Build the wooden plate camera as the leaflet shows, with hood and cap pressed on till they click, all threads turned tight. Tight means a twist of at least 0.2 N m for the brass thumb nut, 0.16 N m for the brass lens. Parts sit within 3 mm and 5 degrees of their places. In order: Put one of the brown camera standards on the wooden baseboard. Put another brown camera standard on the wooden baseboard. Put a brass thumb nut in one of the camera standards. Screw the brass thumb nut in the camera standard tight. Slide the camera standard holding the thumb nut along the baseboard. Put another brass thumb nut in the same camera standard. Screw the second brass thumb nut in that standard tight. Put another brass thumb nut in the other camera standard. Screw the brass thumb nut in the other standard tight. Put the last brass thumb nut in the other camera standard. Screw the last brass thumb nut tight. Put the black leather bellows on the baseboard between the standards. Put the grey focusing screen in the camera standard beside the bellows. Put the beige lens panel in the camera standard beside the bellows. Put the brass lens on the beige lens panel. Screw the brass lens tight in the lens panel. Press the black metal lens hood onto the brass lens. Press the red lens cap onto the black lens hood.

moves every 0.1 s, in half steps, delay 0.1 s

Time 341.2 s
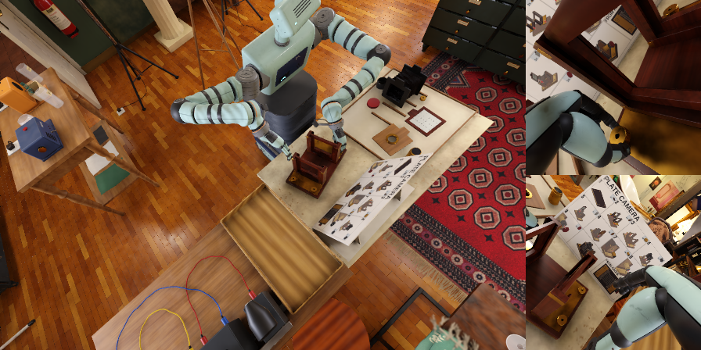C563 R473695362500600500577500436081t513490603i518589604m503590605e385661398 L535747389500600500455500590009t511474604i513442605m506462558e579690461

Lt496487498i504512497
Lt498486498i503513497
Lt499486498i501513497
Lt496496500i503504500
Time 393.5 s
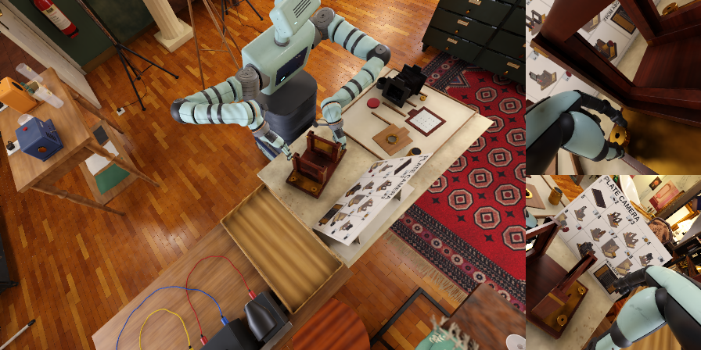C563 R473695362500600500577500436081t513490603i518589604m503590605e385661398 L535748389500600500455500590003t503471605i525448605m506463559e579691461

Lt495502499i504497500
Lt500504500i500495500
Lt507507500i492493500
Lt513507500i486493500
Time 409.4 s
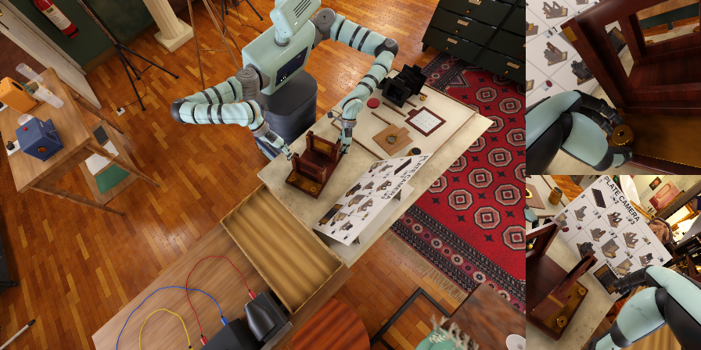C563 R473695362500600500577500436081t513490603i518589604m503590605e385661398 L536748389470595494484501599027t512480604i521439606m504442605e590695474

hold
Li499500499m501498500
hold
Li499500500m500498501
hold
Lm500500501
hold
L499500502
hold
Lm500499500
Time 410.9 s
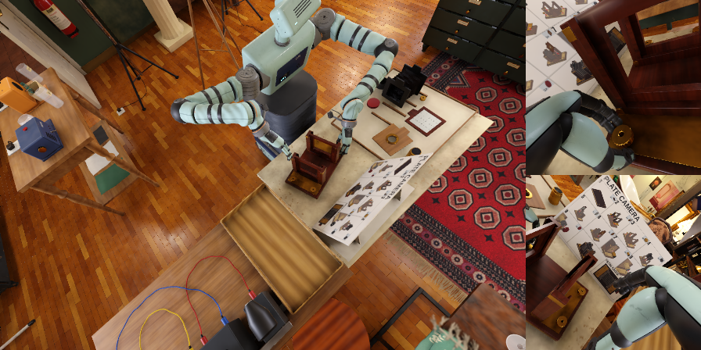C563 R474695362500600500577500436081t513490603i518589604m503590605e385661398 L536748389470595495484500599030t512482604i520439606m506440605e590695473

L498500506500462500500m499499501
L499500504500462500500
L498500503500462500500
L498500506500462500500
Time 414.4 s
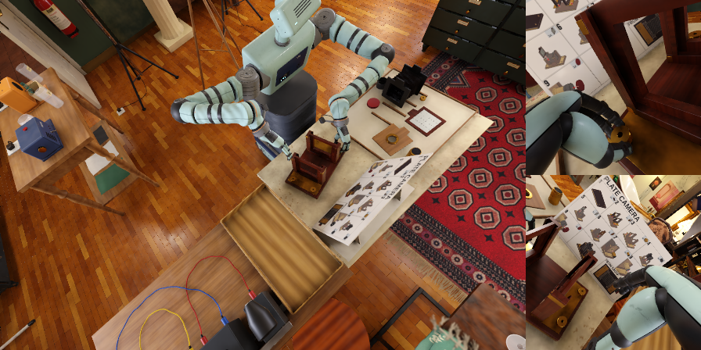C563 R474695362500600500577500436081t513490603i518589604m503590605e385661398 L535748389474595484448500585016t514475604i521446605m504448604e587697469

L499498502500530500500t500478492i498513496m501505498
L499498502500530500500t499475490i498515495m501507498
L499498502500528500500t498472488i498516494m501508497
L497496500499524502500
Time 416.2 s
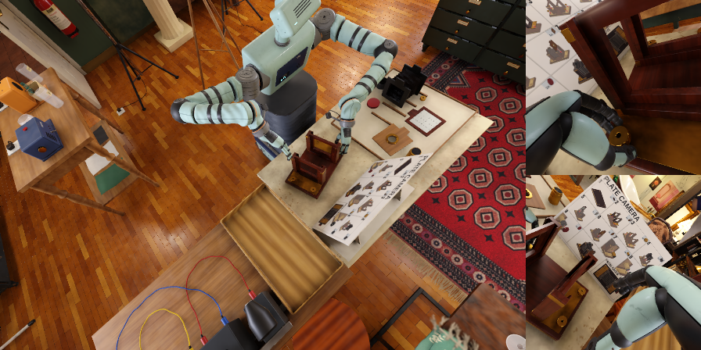C563 R473695362500600500577500436081t513490603i518589604m503590605e384661398 L535748389470595493480501598029t515481604i520439606m505440605e590696473

Lm500496501
hold
Lm500498501
hold
Lm500499501
L500500503500492500500
L500500503500478500500e493498492
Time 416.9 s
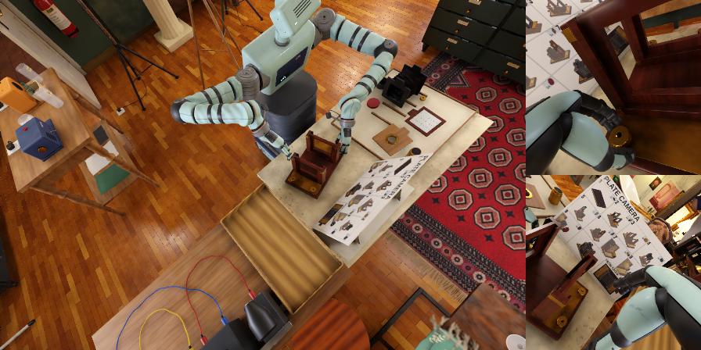C563 R473695362500600500577500436081t513490603i518589604m503590605e385661398 L535748389470595493479501598031t513482604i520439606m506437605e590696473

L499500504500468500500m500500501
L499500504500466500500
L499500504502464501500m499501500
L498498506502464501500
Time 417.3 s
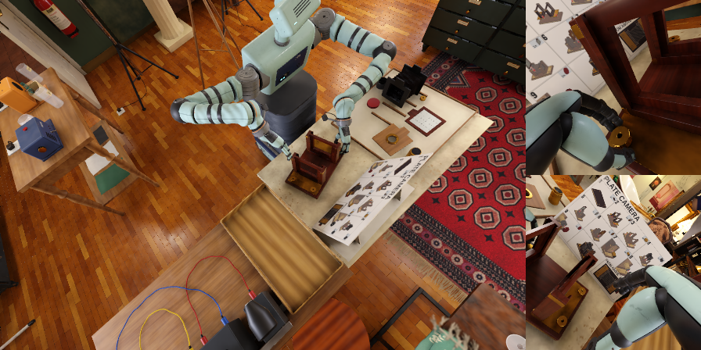C563 R473695362500600500577500436081t513490603i518589604m503590605e385660398 L535748389472595486457501590031t513482604i520439606m506437606e588696472

L499500504500466500500
L498498503500468500500m499502500
L496496505501476498500
Lm500503500
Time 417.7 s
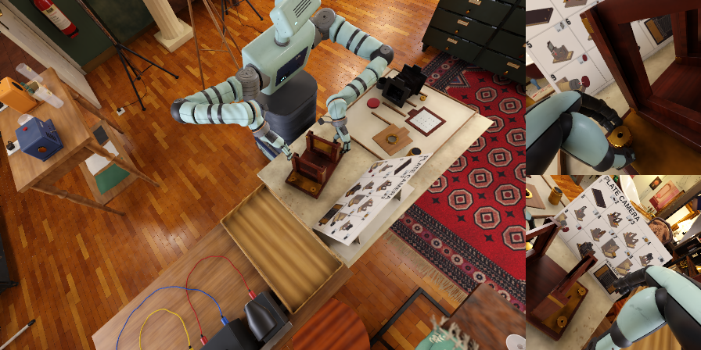C563 R474695362500600500577500436081t513490603i518589604m503590605e385661398 L535748389476595480436500577031t513482604i520439606m505437606e585697468

L499498504500498500500m500503499
L500498503m500504499
Lm500504498
Lt500495500i500506500m500502499
hold
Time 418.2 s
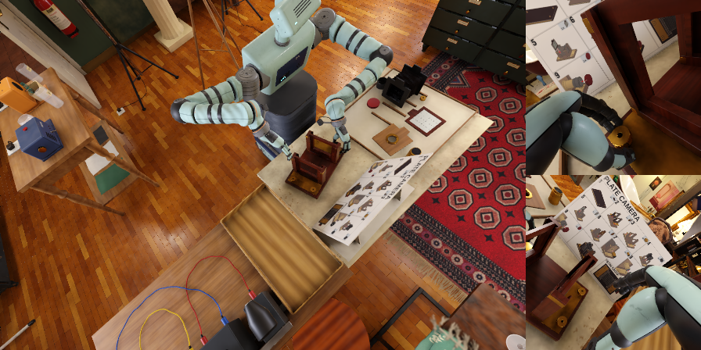C563 R474695362500600500577500436081t513490603i518589604m503590605e385661398 L535748389477595479434500575031t513482604i520440606m505437606e584697467

Lt500495500i500507500m500501500
Lt500496500m500501500
Lt500498500i500502499
Lt501486496i498510497m500508498
Lt503471487i497518493m500516494
Lt505461478i496524490m499522491
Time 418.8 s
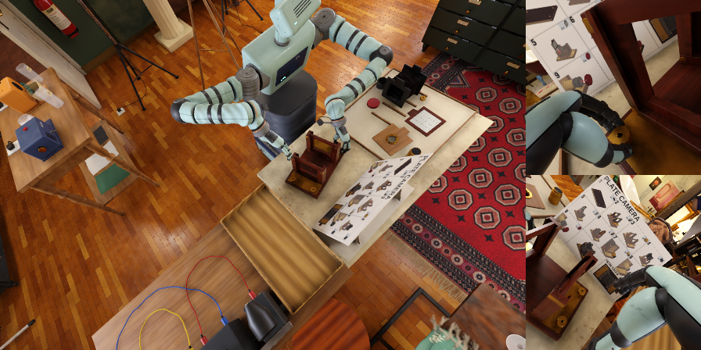C563 R474695362500600500577500436081t513490603i518589604m503590605e385661398 L535748389477595479434500575022t513476604i520445606m505437605e584697467

hold
Lt507463479i495526489m500513495
hold
Lt507466481
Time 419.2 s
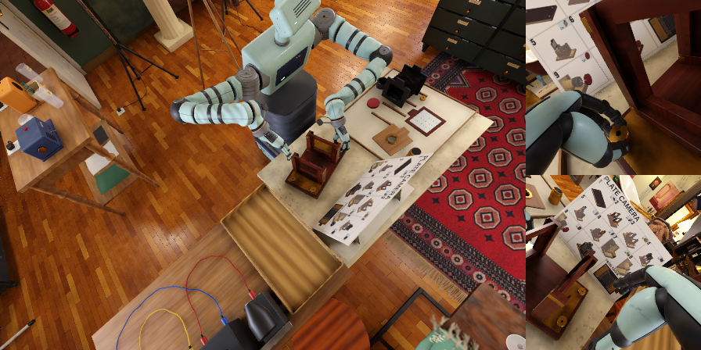C563 R473695362500600500577500436081t513490603i518589604m503590605e385661398 L535748389477595480434500575014t512472603i523446606m504446603e584698467

Lt507468482i495523490m501511496
Lt506470485i496522491m501510497
Lt506472487i494521492m500508498
Lt505475489i492518493m500507498
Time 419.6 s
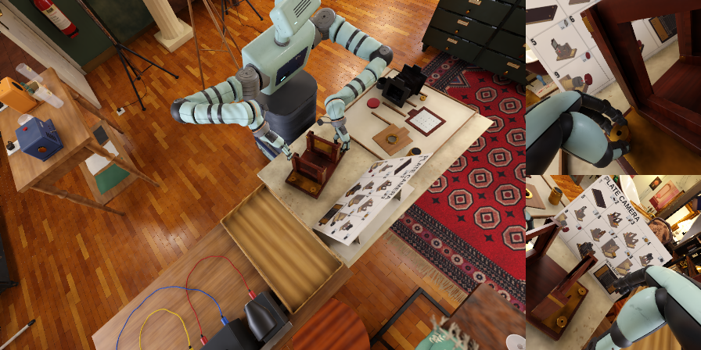C563 R474695362500600500577500436081t513490603i518589604m503590605e385661398 L535748389477595479434500575015t512473603i524446606m505445603e584697467

Lt505477490i495519493m500507498
Lt506478491i498518493
L502498504500502500500i497519493m501507498
L500498503500510500500t506478491
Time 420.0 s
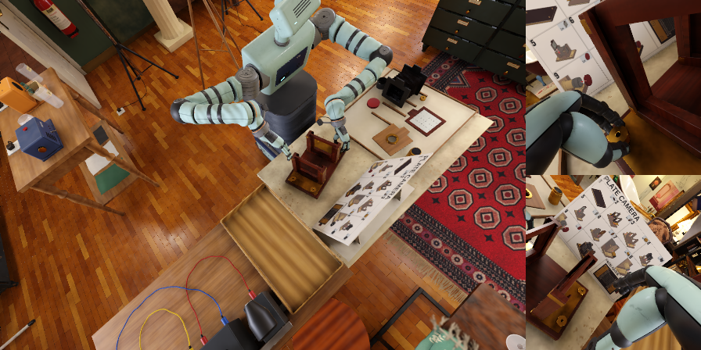C563 R473695362500600500577500436081t513490603i518589604m503590605e385661398 L535748389477595479435500576016t511473604i521445606m504444604e584697467

L500498503500516500500t506477491i496519493
L502498501500522500500t506475490m500508497
L502498501500526500500t505474489i496520492m500509497
L499496502499528502500m500508497
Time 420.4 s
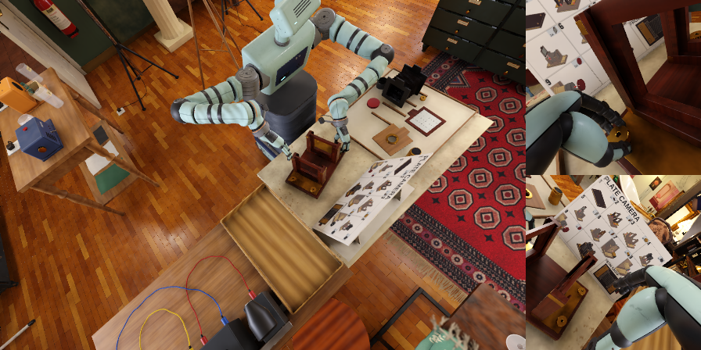C563 R474695362500600500577500436081t513490603i518589604m503590605e385661398 L535748389475595482444501583016t513474604i522446606m505444604e586697469

L499496502499526502500t503474489m500507498
L502498501500526500500e508492509
L502498501500526500500
L500496503500524500500
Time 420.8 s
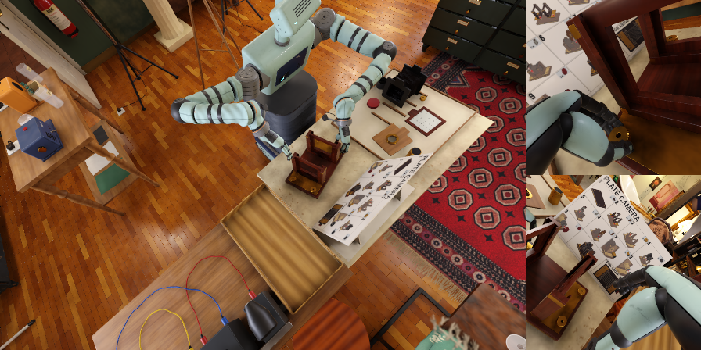C563 R474695362500600500577500436081t513490603i518589604m503590605e385660398 L535748389472595488462501592016t515474604i518445606m505446603e588697472

L499496502500518500500
Lt499473488m500505498
hold
hold
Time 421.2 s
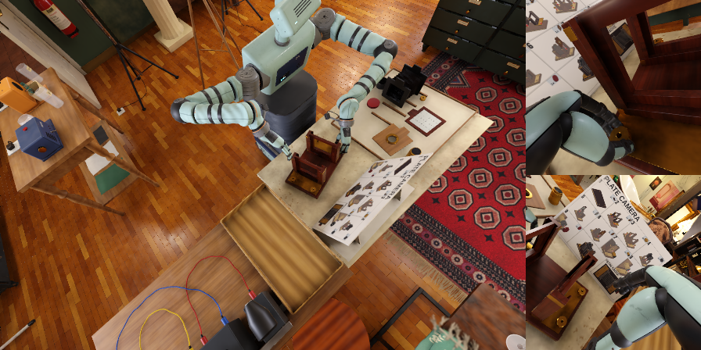C563 R474695362500600500577500436081t513490603i518589604m503590605e385660398 L535748389471595491474501596016t517475604i518446606m504446603e589696473

hold
Lt497472487
hold
L499496504
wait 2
Lt497478492i500516495m501504499
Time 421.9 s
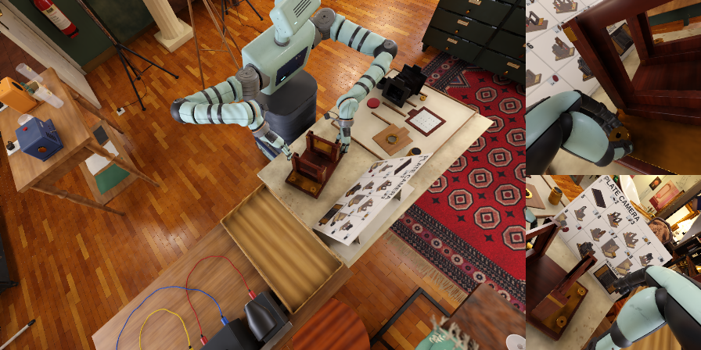C563 R473695362500600500577500436081t513490603i518589604m503590605e384660398 L535748389471595491473501596016t516474604i518445606m504446603e589696473

Lt499492498i500506499m500502500
Lt500501500i499499500m500499500
Lt500501500i499499500m500499500
Lt499501500i499498500m500498500
Lt499502500i499498500m500497500
Lt499506499i500495499m500494500
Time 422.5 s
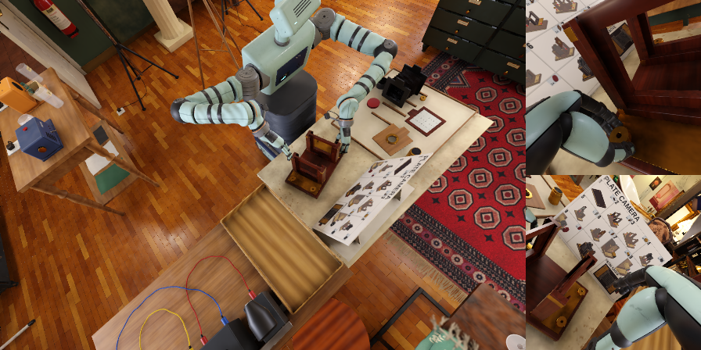C563 R473695362500600500577500436081t513490603i518589604m503590605e385660398 L535748389471595491474501596021t516477605i518442606m504444603e589696473

Lt498506499i501496499m501493501
Lt498504500i502498499m501495501
Li502500500m501499502
Lt498500500m501502501
hold
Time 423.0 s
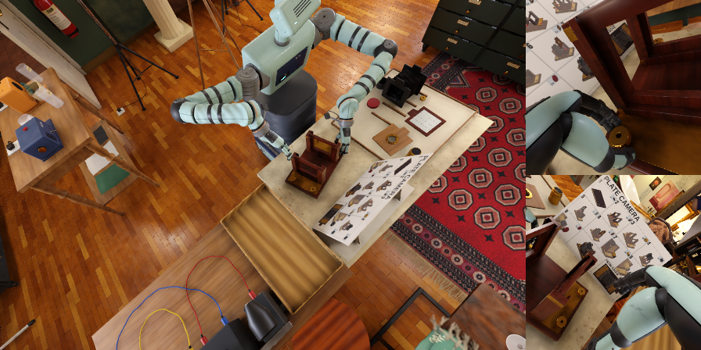C563 R473695362500600500577500436081t513490603i518589604m503590605e385660398 L535748389471595491474501597032t514483604i519439605m505437604e589696473

Lm500502500
hold
hold
L500496503500488500500
L500496503500474500500
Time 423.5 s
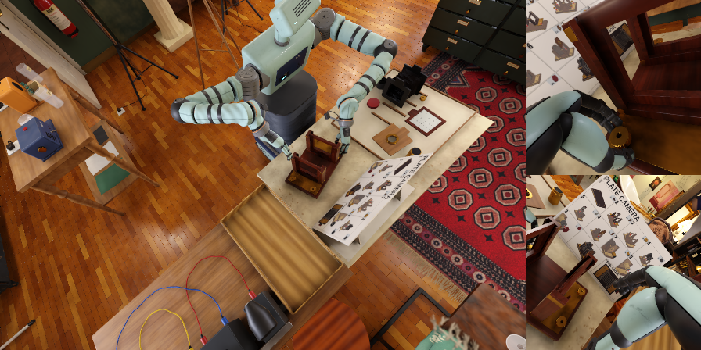C563 R473695362500600500577500436081t513490603i518589604m503590605e385660398 L535748389471595491474501596030t513482604i520439606m505439605e589696473

L499498504500470500500
L496498505500470500500
L499498504500468500500
L499498504500468500500
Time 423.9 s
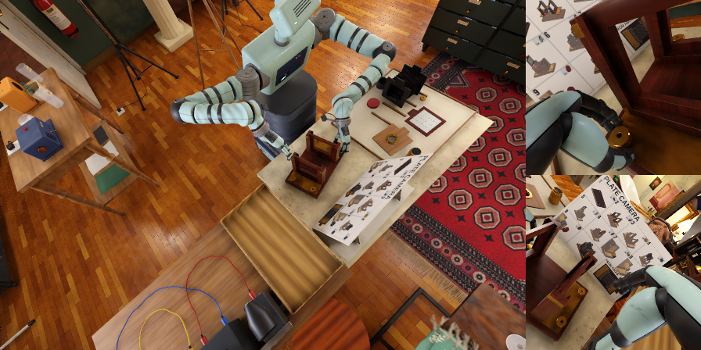C563 R473695362500600500577500436081t513490603i518589604m503590605e385660398 L535748389473595486454500589030t513482604i520439606m505439605e587697471

L498498503500472500500
L498498503500476500500e486496482
L499498504500486500500
L500498503
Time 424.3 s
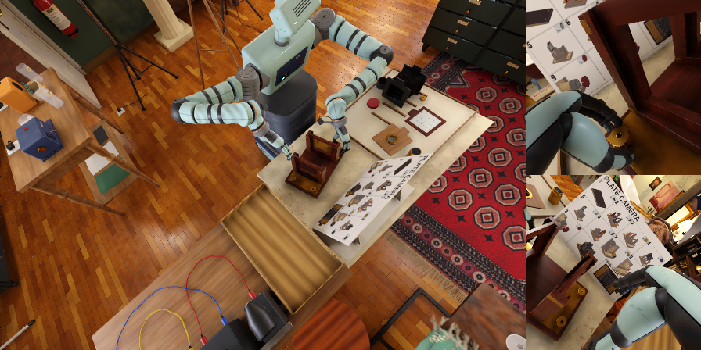C563 R473695362500600500577500436081t513490603i518589604m503590605e385661398 L535748389476595480436500577030t513482604i520439606m505439605e585697467

hold
hold
Lt500498501i500504500m500502501
Lt500493500i500506499m500504500
Lt500491500i500506500m500505500
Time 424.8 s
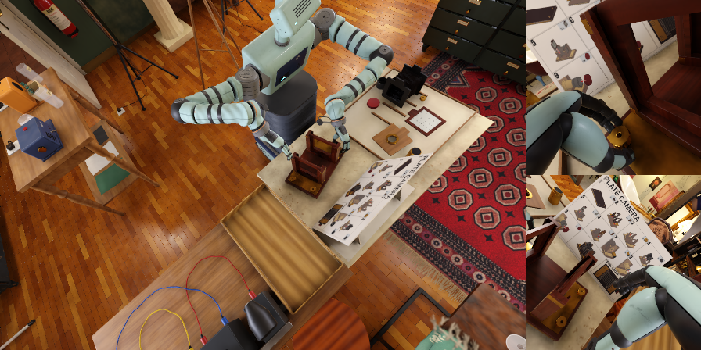C563 R473695362500600500577500436081t513490603i518589604m503590605e385661398 L535748389477595479435500576029t513482604i520440606m505440605e584697467

Lt500495500i500505500m500506500
Lt500501500i500499500
Lm500506500
Lt501490497i500506498m499504498
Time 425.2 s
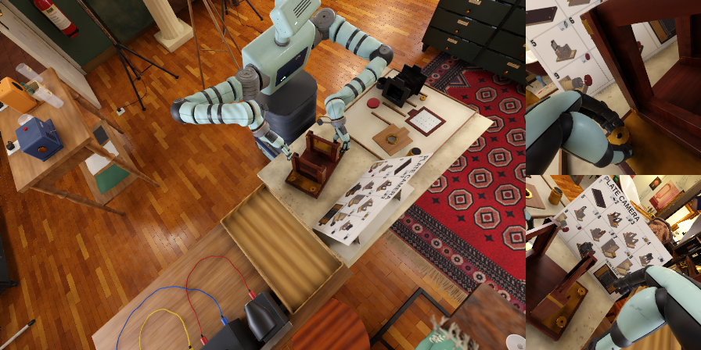C563 R473695362500600500577500436081t513490603i518589604m503590605e385661398 L535748389477595479435501576021t512478605i520444606m506443606e584697467

Lt503474491i499515496m499512495
Lt505462481i497521492m498519490
Lt506460478i496522491m499520490
hold
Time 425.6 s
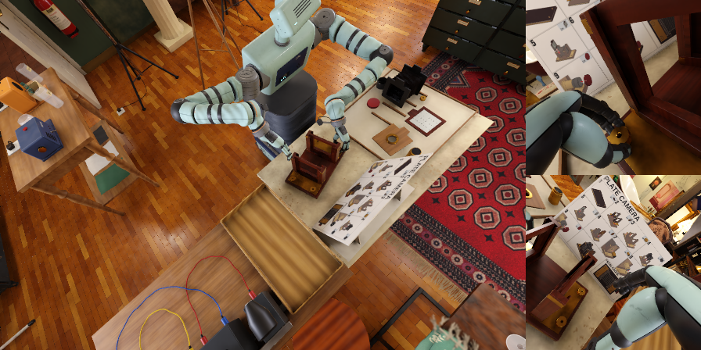C563 R473695362500600500577500436081t513490603i518589604m503590605e385661398 L535748389477595479435500576017t512475604i520445605m505445605e584697467

Lt507462478i499523490m501517491
Lt506463479m501515492
Lt505465481i500522491m502513494
Lt504469485i493518493m503509496
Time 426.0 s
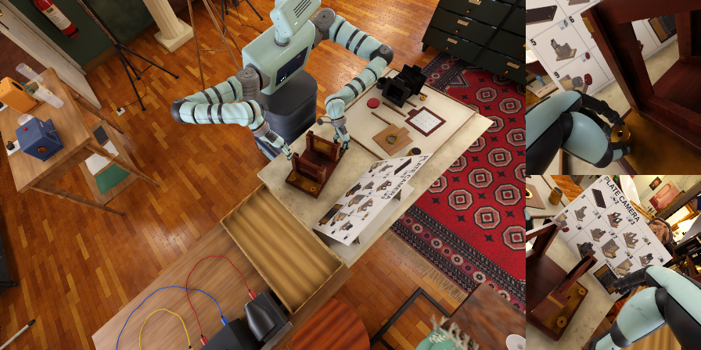C563 R474695362500600500577500436081t513490603i518589604m503590605e385661398 L535748389477595480435500576014t512474604i521445605m502450603e584697467

L500496500t503473488i493515494m502508497
Lt503475489i498516494m501508497
Lt502477491i497515495m501506498
Lt502478491i498516494
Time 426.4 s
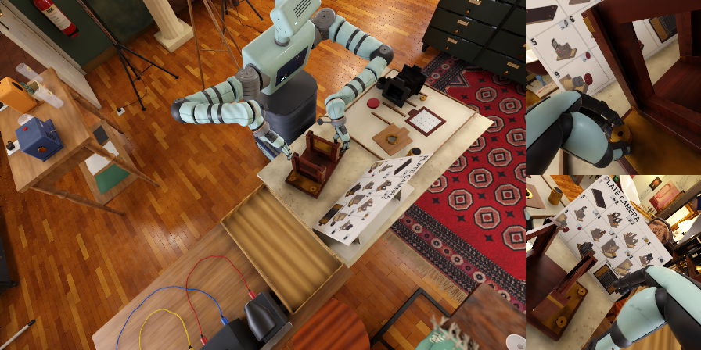C563 R474695362500600500577500436081t513490603i518589604m503590605e385661398 L535748389477595480435500576015t513474604i520444606m504448603e584697467

Lt502478492i498516495m501505499
hold
L497496500500506500500t502477491i497516494m500506498
L498496499500514500500
L498496499500522500500
L498496499497526500500
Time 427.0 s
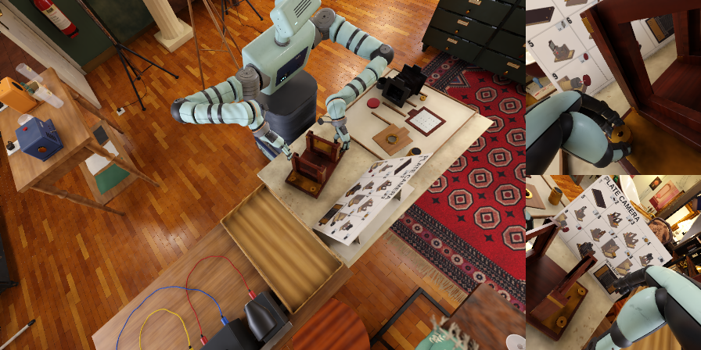C563 R474695362500600500577500436081t513490603i518589604m503590605e385661398 L536748389476595481438500578015t513475604i521445606m505448604e585696468

L497496500497528500500t501475490i497517494
L496496499500528500500t501474489
L496496499500530500500
L496496499499530502500
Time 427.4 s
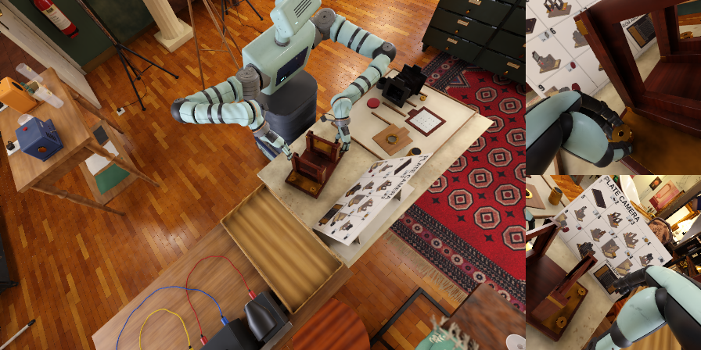C563 R474695362500600500577500436081t513490603i518589604m503590605e385661398 L536748389473595486454500589015t514475604i520444606m504449603e588696471

L496496499499526502500t500474489i498519493m501504500
L496496499500522500500
L494496501500514500500
Lt497474489i496518493m501502500
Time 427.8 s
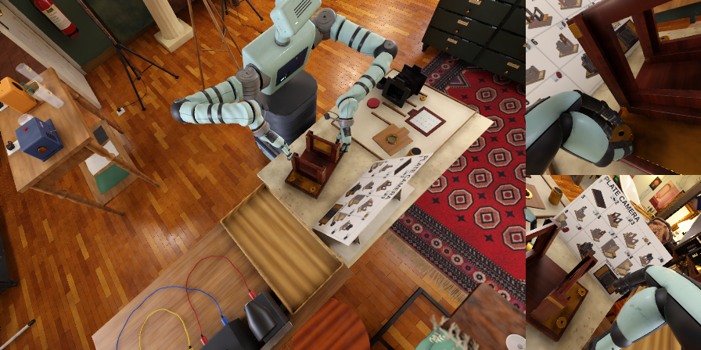C563 R474695362500600500577500436081t513490603i518589604m503590605e384661398 L536748389471595491471500596015t515475604i521445606m504450604e589696473

Lt497476490m501501500
hold
L499496502500500500500t496477491i498517494m501500501
hold
hold
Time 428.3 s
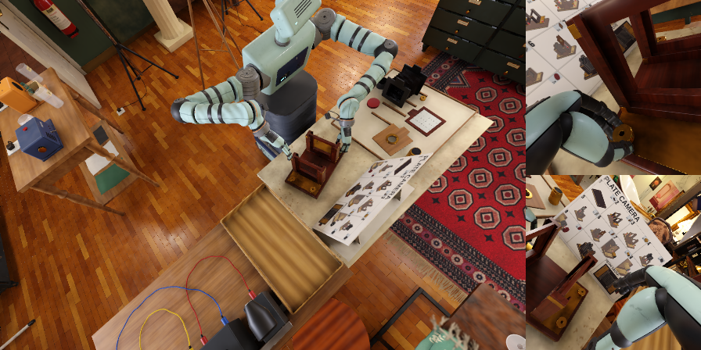C563 R474695362500600500577500436081t513490603i518589604m503590605e384661398 L536748389471595491472500596015t515475604i519444606m505450604e589696473

Lt502478491i497520493m501502500
Lt506481493m500503499
Lt510483494i498516495m499507496
Lt508491497m499507496
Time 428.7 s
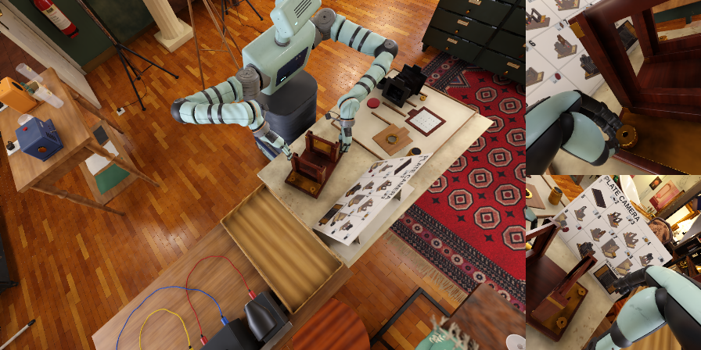C563 R474695362500600500577500436081t513490603i518589604m503590605e384661398 L537748389471595492472500596001t505463600i519447605m505452604e589696473

Lt506494498m499509496
L500496503t506493498i499508498m500509496
Lt505493497
Lt504492497m500509496
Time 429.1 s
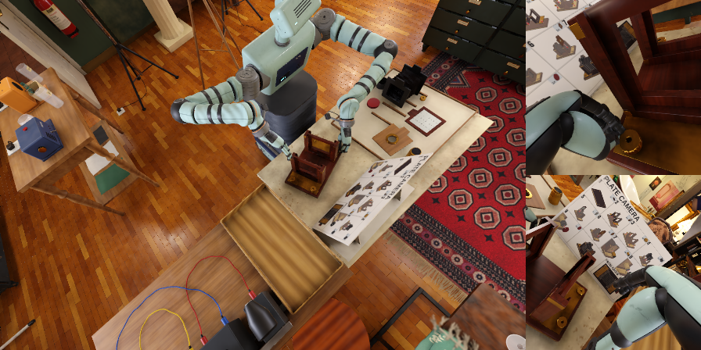C563 R473695362500600500577500436081t513490603i518589604m503590605e384661398 L536748389471595492473500596000t510457599i519455603m505451604e589696473

L499496504t504491496i499508497m499510496
L500496503
Lt504491495
Li499508497
hold
Li499507497
Lt503497497i499503498m500505497
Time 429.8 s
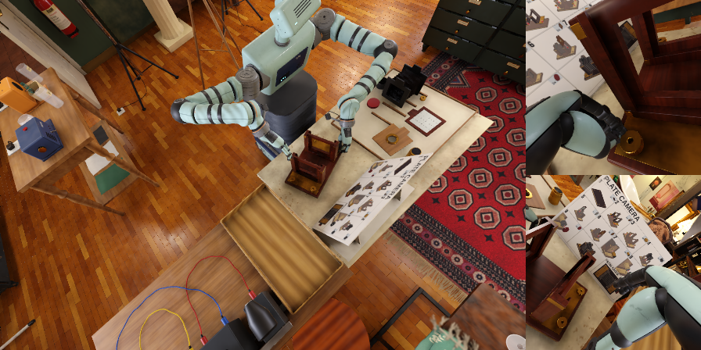C563 R474695362500600500577500436081t513490603i518589604m503590605e385661398 L536748388471595492473500596000t511457599i520457604m505453605e589696473

Lt501511502i501493501m500495500
Lt501524504i501485502m500487501
Lt501525505i502484502m500486502
Lt501527505i500488501m501491501
Lt503523503
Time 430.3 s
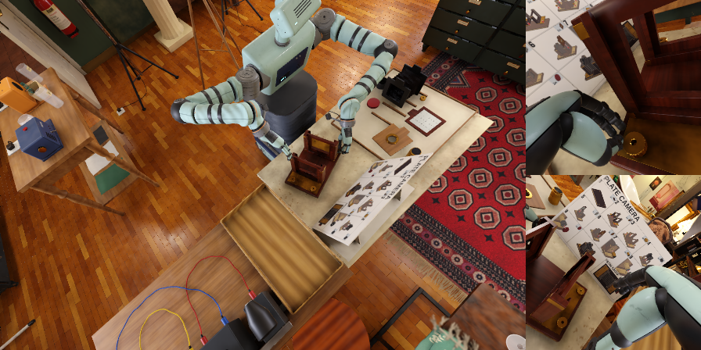C563 R474695362500600500577500436081t513490603i518589604m503590605e385661398 L537748388471595492473500596005t511464600i521448606m505445605e589695473

Lt504521503
Lt506515502i499500499m500500499
Lt505507501
Lt503501501
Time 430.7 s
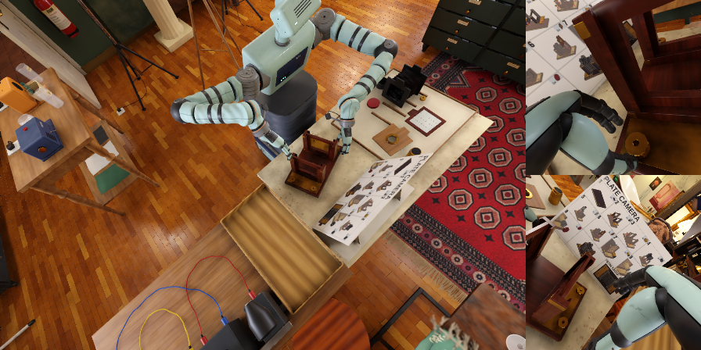C563 R474695362500600500577500436081t513490603i518589604m503590605e384661398 L536748389471595492473500596038t512490604i521439606m506439606e589696473

Lt500494500
Lt498489500
Lt498488499
Lt499488499
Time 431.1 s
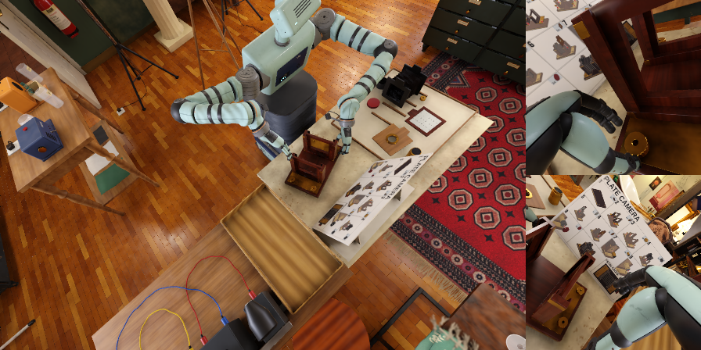C563 R474695362500600500577500436081t513490603i518589604m503590605e385661398 L536748389471595492473500596038t513490605i520440605m505439605e589696473

Lt500489498
Lt501490499
Lt502491499
Lt503492499
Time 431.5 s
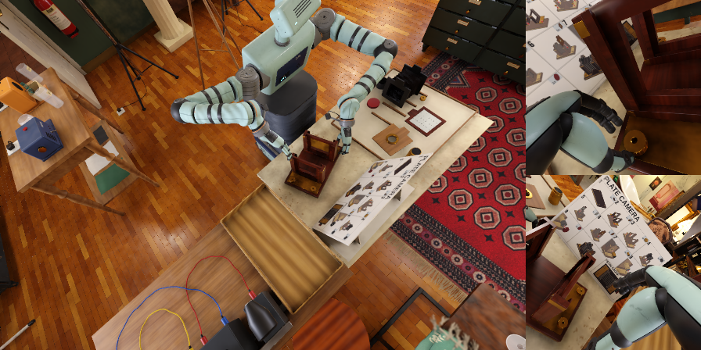C563 R474695362500600500577500436081t513490603i518589604m503590605e385661398 L536748389471595492473500596031t511483604i520440605m505439605e589696473

L502494501t503492499
L509480502
L515464504t503493499
L514458505t503498500
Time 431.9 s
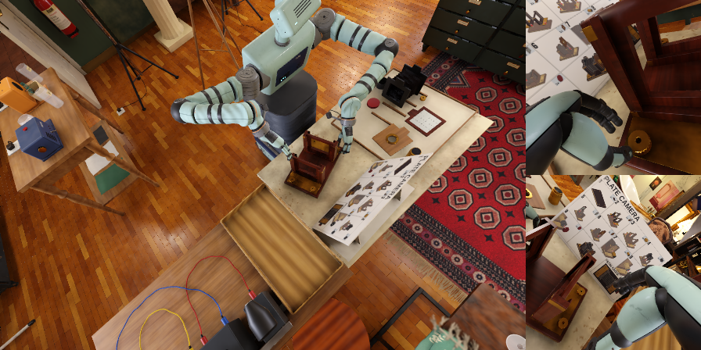C563 R474695362500600500577500436081t513490603i518589604m503590605e385661398 L538746389471595492473500596025t513477604i520440605m505439605e590695473

L511462506t500504500
L506476505t499506501
hold
hold
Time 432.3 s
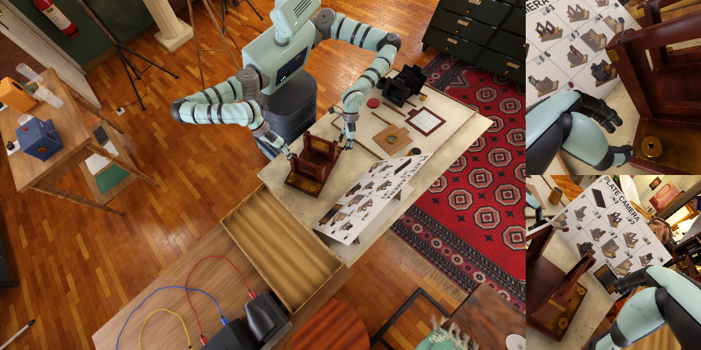C563 R473695362500600500577500436081t513490603i518589604m503590605e385661398 L539740389471595492473500596027t514479604i520440605m505439605e592690475

hold
Lt500502501i500498501m500501500
Lt500508501i499490502m499509495
Lt499518501i496480501m499520481
Lt500524499i496476499m500523465
Lt500522498i495482497m500515467
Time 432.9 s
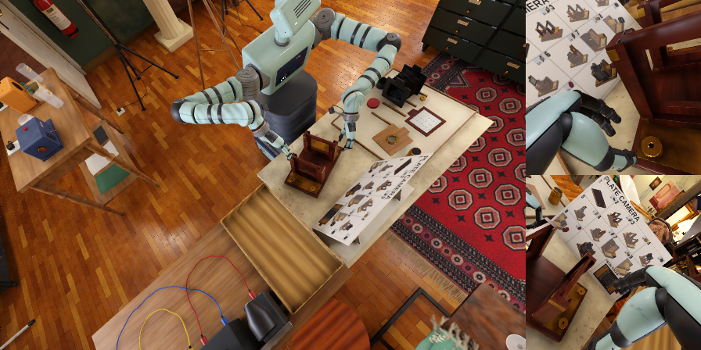C563 R473695362500600500577500436081t513490603i518589604m503590605e385661398 L539740389471595492473500596034t513486605i519433607m505445602e592690475

Li498490497m500504480
Li497496498m501501492
Lm501500496
Lt500501500m501500497
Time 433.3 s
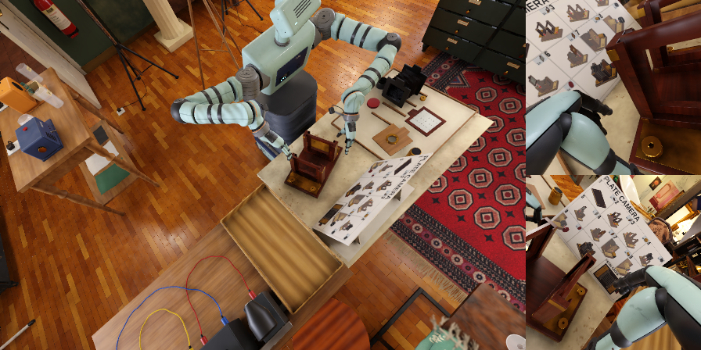C563 R473695362500600500577500436081t513490603i518589604m503590605e385661398 L539740389471595492473500596059t513510603i514413605m505464566e592690475

Lm500499498
Li500497499
hold
Lt500499500i500501500
L500478503t500494502i500507501
L500450503t500489501i500512500
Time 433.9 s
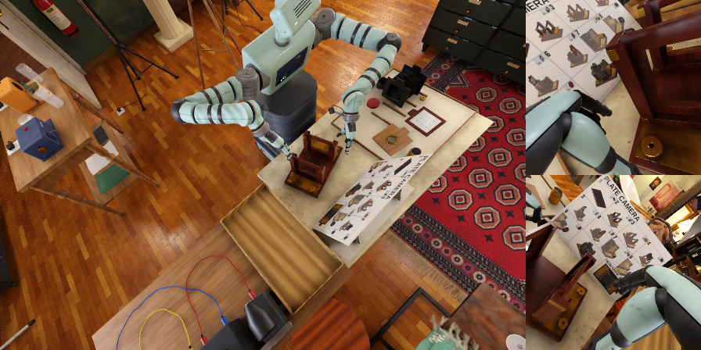C563 R473695362500600500577500436081t513490603i518589604m503590605e385661398 L539740389471595492473500596059t513510603i513414605m505463563e592690475

L502422504t500485501i500509500
L504404505500502500500
L522404514t500490499i500506499
L548418529500504500500t500489500i500509500
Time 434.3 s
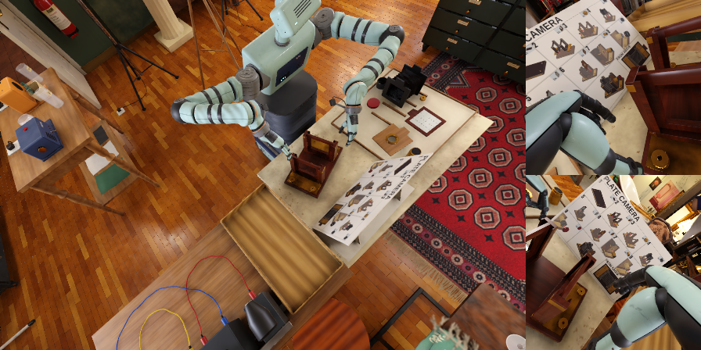C563 R474695362500600500577500436081t513490603i518589604m503590605e385661398 L540728389471595492473500596040t513498605i513426606m505463563e592681476

L573442542500506500500t500490500i500510500
L587470550500506500500t500488499i500510499m500500499
L594490555502506501500t500501500i500502500
L596496555502508501500t500501500i500502500
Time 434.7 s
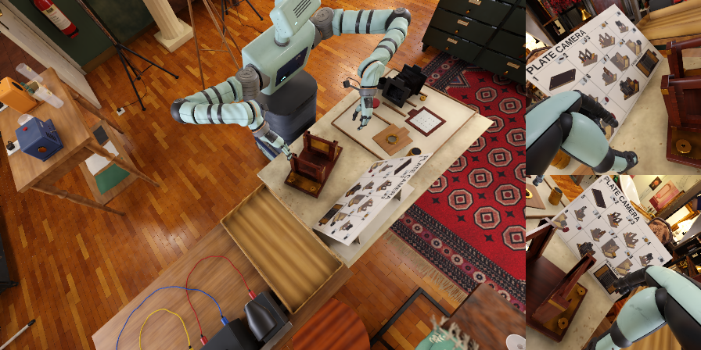C563 R474695362500600500577500436081t513490603i518589604m503590605e385661398 L554713398471595492477501597022t513484604i513437606m505463563e599674489

L595498554500508500500t500501500i500499500
L595498554500506500500m500500501
L595498554500506500500
L595498554501506498500e507502560
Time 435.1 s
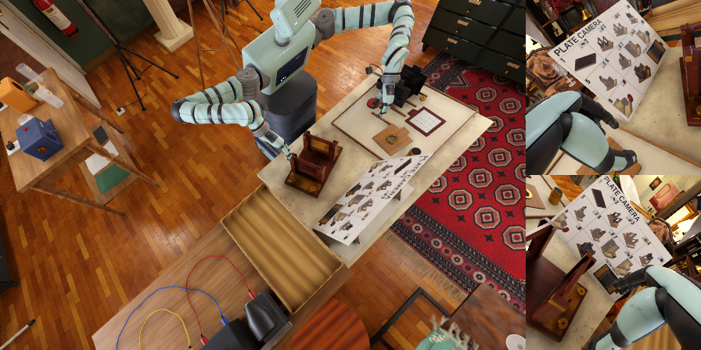C563 R474695362500600500577500436081t513490603i518589604m503590605e384661398 L575712409470595494482501598021t513484604i513438605m505463562e604676507

L593498552501506498500e503500552
L592498554502508501500
L592498554502508501500
L593498552500506500500
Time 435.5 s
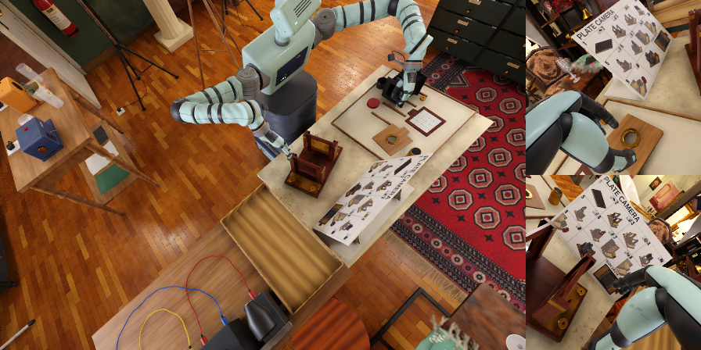C563 R474695362500600500577500436081t513490603i518589604m503590605e384661398 L596712421469595496487500599021t513484604i513438605m505463563e605677520

L593498552500506500500
L593498552501506498500
L593498552501506498500
L592498554500506500500
